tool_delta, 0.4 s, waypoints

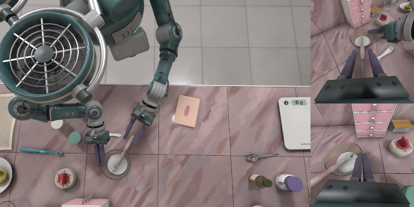R -228 964 -13, 3 57 -82, -99 12 5, 4. L -109 925 78, -44 57 -69, -84 0 54, 38. Camera 1012, -2 97 23, 100 2 0

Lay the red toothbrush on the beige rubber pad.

R500500500500500500496 L514499473499486501500
